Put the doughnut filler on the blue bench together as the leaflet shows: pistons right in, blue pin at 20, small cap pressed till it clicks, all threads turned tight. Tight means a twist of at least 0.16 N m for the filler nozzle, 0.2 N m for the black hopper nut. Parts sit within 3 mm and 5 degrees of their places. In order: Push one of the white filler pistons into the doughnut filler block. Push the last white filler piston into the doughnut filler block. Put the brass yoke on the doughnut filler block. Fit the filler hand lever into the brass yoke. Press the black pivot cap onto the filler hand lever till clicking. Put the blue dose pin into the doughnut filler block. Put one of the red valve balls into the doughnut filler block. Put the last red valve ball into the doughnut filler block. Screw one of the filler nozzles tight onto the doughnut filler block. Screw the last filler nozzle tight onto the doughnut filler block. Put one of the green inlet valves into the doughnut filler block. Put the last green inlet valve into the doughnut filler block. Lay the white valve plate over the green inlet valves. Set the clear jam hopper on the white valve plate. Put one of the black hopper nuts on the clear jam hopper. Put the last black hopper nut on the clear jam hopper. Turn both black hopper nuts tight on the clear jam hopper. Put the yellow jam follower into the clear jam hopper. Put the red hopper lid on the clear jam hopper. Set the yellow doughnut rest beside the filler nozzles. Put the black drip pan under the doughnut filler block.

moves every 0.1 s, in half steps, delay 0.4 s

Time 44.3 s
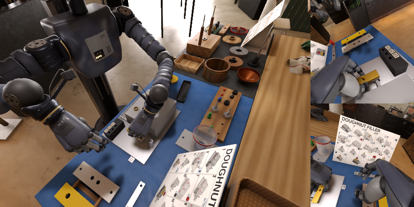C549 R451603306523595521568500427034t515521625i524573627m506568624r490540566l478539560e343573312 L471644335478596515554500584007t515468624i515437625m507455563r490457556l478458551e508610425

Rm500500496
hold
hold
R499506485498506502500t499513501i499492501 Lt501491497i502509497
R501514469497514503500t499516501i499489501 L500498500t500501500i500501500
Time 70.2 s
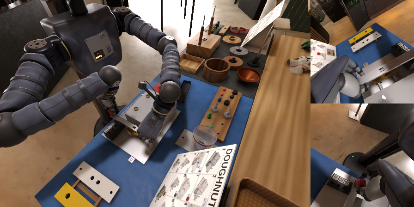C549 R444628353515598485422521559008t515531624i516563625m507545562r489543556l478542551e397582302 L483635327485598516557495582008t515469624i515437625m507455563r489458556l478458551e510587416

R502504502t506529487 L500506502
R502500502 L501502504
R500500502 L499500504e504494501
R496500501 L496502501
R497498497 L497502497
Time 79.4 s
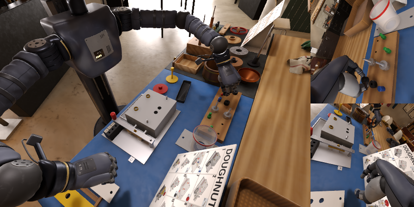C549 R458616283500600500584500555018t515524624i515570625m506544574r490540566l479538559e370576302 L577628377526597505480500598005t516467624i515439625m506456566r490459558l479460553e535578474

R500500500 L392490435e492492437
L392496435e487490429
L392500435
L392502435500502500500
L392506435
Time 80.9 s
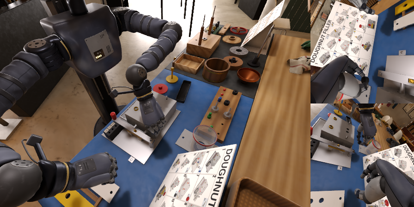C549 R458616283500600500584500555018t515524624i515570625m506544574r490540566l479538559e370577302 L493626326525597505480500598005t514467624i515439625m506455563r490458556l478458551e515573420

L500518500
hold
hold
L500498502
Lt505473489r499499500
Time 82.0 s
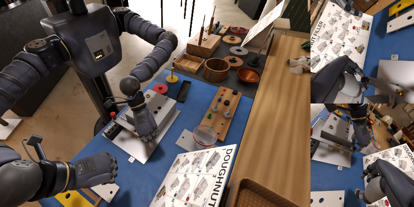C549 R458616283500600500584500555018t515524624i515570625m506544574r490540566l479538559e370577302 L488634323525597505480500598005t516467624i516439625m506455562r490457556l478458551e510582416

L500510502
L500512500
L500512500
L500512502
L500516502
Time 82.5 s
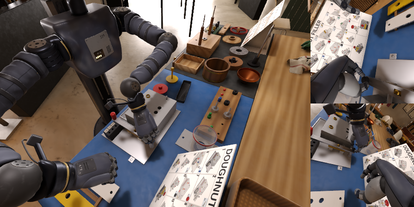C549 R458616283500600500584500555018t515524624i515570625m506544574r490540566l479538559e370577302 L488637324525597505480500598005t516467624i516439625m506455562r490457556l478458551e510583416

L502518500e498520502
L502516500
hold
R500502498
hold
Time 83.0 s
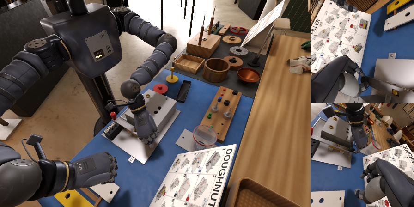C549 R458616284500600500584500555018t515524624i515570625m506544574r490540566l479538559e370577302 L488639324526597505480500598005t515467624i516439625m506455562r490457556l478458551e510585416

hold
L502508500
L502502500t503480493i503519493
L500502500t501493498i501507498
L500502500t499501500i500499500
Lt500502500i500498500
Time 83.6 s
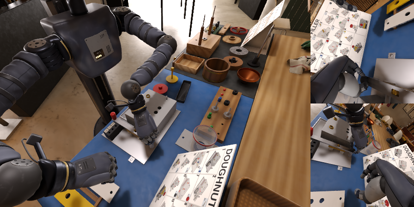C549 R457616284500600500584500555018t515524624i515570625m506544574r490540566l479538559e370577302 L488639324526597505480501598005t514467624i516439625m506455562r490457556l478458551e510586416

L500500502t500503500i500497500
Lt500503500i500496500
L502498500t501505500i500495500m500501505r500502504l501502504
L500492500i500497500m500501506r500501504l500501503
L500484500m500500506r500502507l501502505
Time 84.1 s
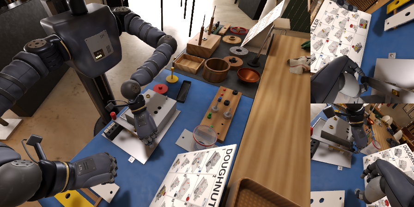C549 R457616283500600500584500555018t515524624i515570625m506544574r490540566l479538559e370577302 L488639324525597505480500598008t514469624i515437625m506455562r490457556l478458551e510586416

L500474500m500500503l500500503
L503468503m500500502r500501505l500500503
L511466507500500502500m500500502r500500502l500500502
L521468515m500500502r500500502
L539474527499500504500m500500502l501500501
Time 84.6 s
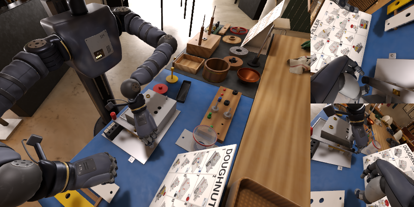C549 R458616283500600500584500555018t515524624i515570625m506544574r490540566l479538559e370577302 L488637324525597505480500598016t515475624i515432625m507456568r490459561l478460555e510585416

L557480537m500500502l501500501
L575484550499500506500m500500502e548490560
L588484557498500508500m500500502e554490580
L596486565500500508500l500501501
L602490568500500508500
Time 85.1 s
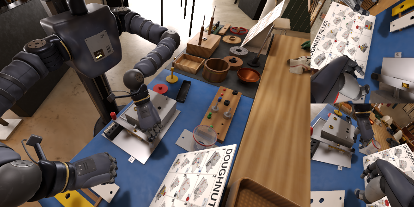C549 R457616283500600500584499555018t515524624i515570625m506544574r490540566l479538559e370577302 L493629327524597505480500598016t515475624i515432625m507456571r490460566l478460558e515582420

L603494568498500508500
L603494568498500508500
L605496569498500510500e523498581
L605500569498500510500
L603504568498500508500
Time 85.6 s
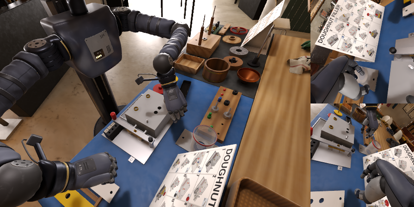C549 R458616283500600500584500555018t515524624i515570625m506544574r490540566l479538559e370577302 L517625343518598504480500598016t515475624i515432625m507456574r490460566l478461559e528581442

L603508568500500508500
L599510563500500508500
L591512560499498506500
L580514553499500506500e500504529
L571514547499500506500
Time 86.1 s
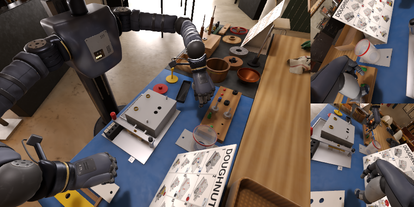C549 R458616283500600500584500555018t515524624i515570625m506544574r490540566l479538559e370577302 L545625362510600501481501598016t515475624i515432625m507456574r490460566l478461560e534582465

L565516541
L557522537500500502500
L543528528499500504500
L527534518
L512538509
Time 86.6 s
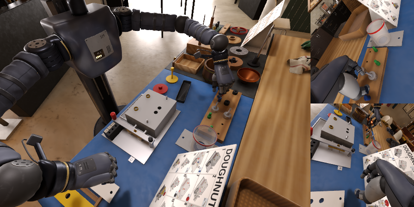C549 R458616283500600500584500555018t515524624i515570625m506544574r490540566l479538559e370577302 L569628378503600500480500598016t515475624i515432625m507456574r490460566l478461560e534584474

L504534501
L498520500
L498506500500500500500
hold
hold
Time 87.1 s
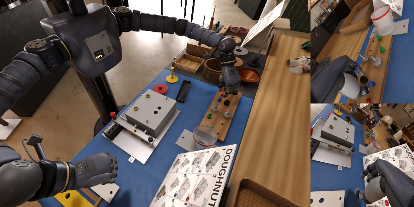C549 R458616283500600500584500555018t515524624i515570625m506544574r490540566l479538559e370577302 L580636385500600500480500598016t515475624i515432625m507456574r490460566l478461560e533589475

L500510502
L502520502
L502524502
L500524502
L500520502
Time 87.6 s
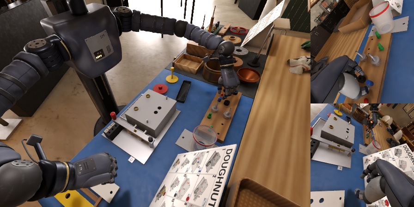C549 R458616283500600500584500555018t515524624i515570625m506544574r490540566l479538559e370577302 L579639385500600500480500598016t515475624i515432625m507456574r490460566l478461560e533590474

L500514500
L500508500
Lt500497500i500503500
Lt500489500i500510500
L500502500i500510500
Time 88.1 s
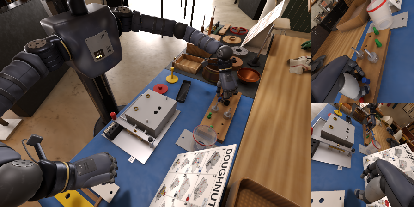C549 R458616283500600500584500555018t515524624i515570625m506544574r490540566l479538559e370577302 L580646385500600500480500598016t515475624i515432625m507456574r490460566l478461560e532593474

Lt500499500i500502500
L500500500t501494498i501506498m500500499r500500498l501500499
Lt501487496i502512496m500500497r500500497l501500497
Lt501484495i502514495
L500498500m500500497r500500497l501500497
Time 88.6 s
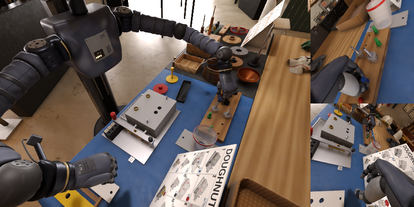C549 R458616283500600500584500555018t515524624i515570625m506544574r490540566l479538559e370577302 L580646385500600500480500598005t515467624i515439626m507456574r490460566l478461560e532593474

L500494500t502485495i503515495m500500497r500500497
L500490500m500500497l501499498
L500484500m500500497r500500497l500500498e503486503
L500478500
L500472502t502485495m500500497r500499497l500500498
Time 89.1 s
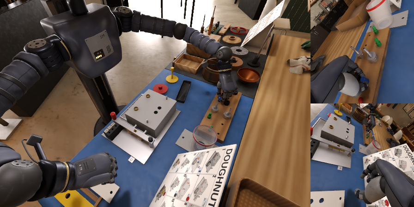C549 R458616283500600500584500555018t515524624i515570625m506544574r490540566l479538559e370577302 L580646385500600500480500598003t515466624i516441625m507456570r490460562l479461556e532593474

L496462499
L492456498m500500497r500499498l500499498
L473458492
L452466485
L433470479m500499499r500499499l500499499
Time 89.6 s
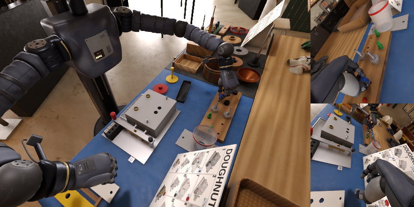C549 R458616283500600500584500555018t515524624i515570625m506544574r490540566l479538559e370577302 L580640385500600500480500598003t515466624i517441625m507456566r490460558l479461553e533590475

L418468473
L403466468e503476505
L391466463t503485495r499498499l500499500e503476495
L384470461
L382476461
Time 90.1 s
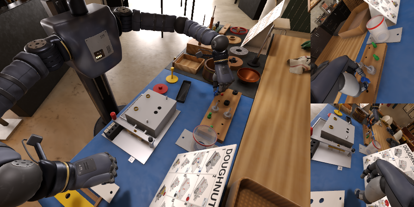C549 R458616283500600500584500555018t515524624i515570625m506544574r490540566l479538559e370577302 L567630381500600500480500598003t515466624i517441625m507455563r490459557l478459551e534586478

L384482461
L382486459
L382490461
L384496461e494492435
L384500461e491494430
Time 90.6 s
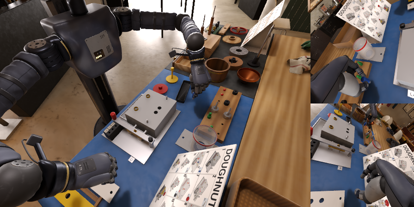C549 R458616283500600500584500555018t515524624i515570625m506544574r490540566l479538559e370577302 L536622371501600500480500598003t516466624i517441625m507455563r489457556l478458551e534582475

L384500461e485498421
L388502462e480500418
L389502463e472502414
L391504465e468500415
L397508466
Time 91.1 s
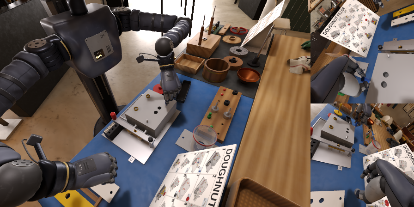C549 R458616283500600500584500555018t515524624i515570625m506544574r490540566l479538559e370577302 L504621360500600500480500598003t516466624i517441625m507455563r489457556l478458551e533581459

L403508468
L405510468
L405512468
L405512468
L414514472t504485495e444500438
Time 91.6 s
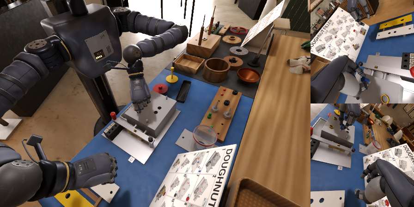C549 R458616283500600500584500555018t515524624i515570625m506544574r490540566l479538559e370577302 L474622349500600500480500598003t516466624i517441625m507455563r489457556l478458551e525581436

L429518478
L452524485
L475530492
L490530498
L498526500
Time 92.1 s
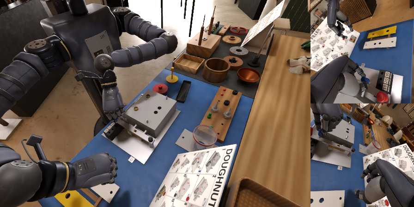C549 R457616283500600500584500555018t515524624i515570625m506544574r490540566l479538559e370577302 L449626341500600500480500598003t517466624i517441625m507455563r489457556l478458551e510582415

L500516500
L500506500
hold
hold
L502500502
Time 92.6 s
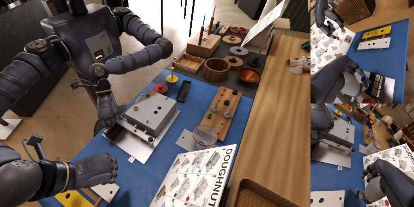C549 R458616283500600500584500555018t515524624i515570625m506544574r490540566l479538559e370577302 L443633339500600500480500598003t518466624i517441625m507455563r489457556l478458551e505586411

L502502502498500498500t501485495
L503504503499500496500
L502506500
L500508500
L500510502
L500510502
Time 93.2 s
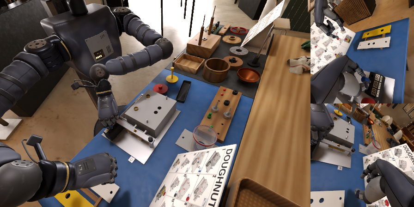C549 R458616283500600500584500555018t515524624i515570625m506544574r490540566l479538559e370577302 L444634339501600499480501598003t517466624i517441625m507455563r489457556l478458551e505587411

L500510500
L500510500e499518504
L500510500e497528505
L502510500e497526505
L502510500
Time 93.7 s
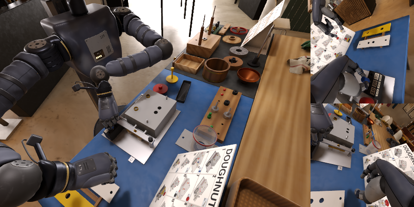C549 R458616283500600500584500555018t515524624i515570625m506544574r490540566l479538559e370577302 L444636340502600499480501598003t517466624i517441625m507455563r489457556l478458551e505588411

L500508502
L500506502
hold
hold
L500502500t500492498i500507498
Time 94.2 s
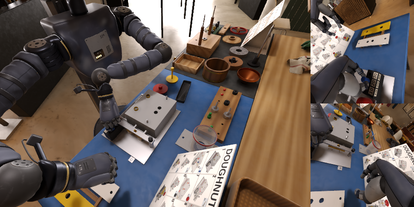C549 R458616283500600500584500555018t515524624i515570625m506544574r490540566l479538559e370577302 L444639339502600499480501598003t517466624i517441625m507455563r489457556l478458551e504593412

L500500500t499500500i500501500
Lt500501500i500499500
Lt500502500i500497500
Lt500503500i500496500
L500498502t500503500
L500490502i500497500m500500502r500501501l500501501
L500482500t499503500i499497500m500501505r500501502
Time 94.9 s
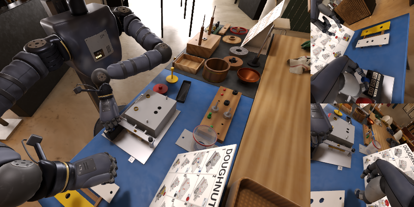C549 R457616283500600500584500555018t515524624i515570625m506544574r490540566l479538559e370577302 L444639339502600499480501598006t517468624i517439625m507455563r489457556l478458551e504593412

L500476500m500502507r500502506l501502505
L502470502m499501507r500501504l501501503
L511468505t499501500i499499500m499500505r500501507l501501506
L524470510
L538478515m500500502r500501503l501501504
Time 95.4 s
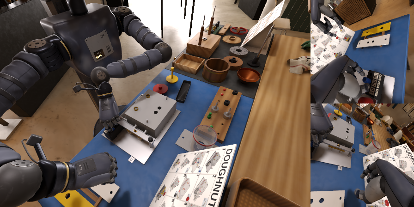C549 R458616283500600500584500555018t515524624i515570625m506544574r490540566l479538559e370577302 L444636340502600499480501598012t516472624i516434625m507456567r490458557l478459552e504592412

L553484520m500500502r500500502
L570486528
L583488533e556488562
L594488536e559488575
L602488539e557492585
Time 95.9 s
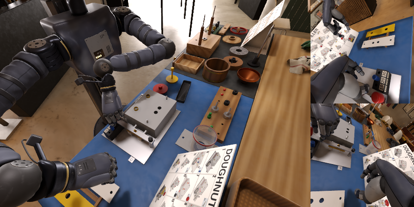C549 R457616283500600500584500555018t515524624i515570625m506544574r490540566l479538559e370577302 L450629342502600499480501598014t515473624i515432626m506457573r490460565l479461559e508589415

L601490541e550494587
L600492539e542492585
L604494540
L609496543502500502500
L613496544
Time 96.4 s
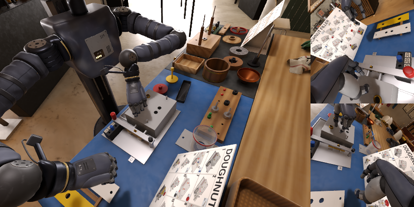C549 R458616283500600500584500555018t515524624i515570625m506544574r490540566l479538559e370577302 L475626352502600499480501598014t515473624i515432626m506457574r490460566l479461560e523587433

L615498544
L613500544e511492580
L613500544e506490573
L615502544e502494564
L617504545e499496557
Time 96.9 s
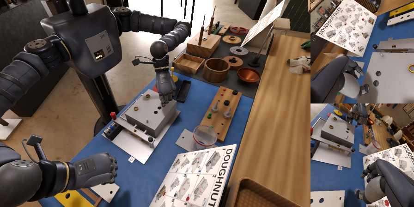C549 R458616283500600500584500555018t515524624i515570625m506544574r490540566l479538559e370577302 L505624364501600500480501598014t515473624i515432626m506457574r490460566l479461560e532586459

L619508547
L619510547
L617514545500500500500
L615516544
L613518544500500500500
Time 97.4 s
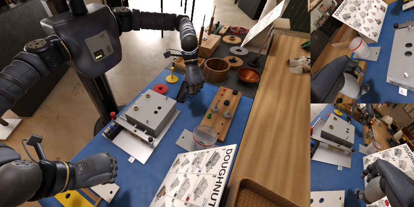C549 R458616283500600500584500555018t515524624i515570625m506544574r490540566l479538559e370577302 L538625376501600500480500598014t515473624i515432626m506457574r490460566l479461560e534584478

L608522541
L593522535
L575522529e502502482
L554528523
L534534514
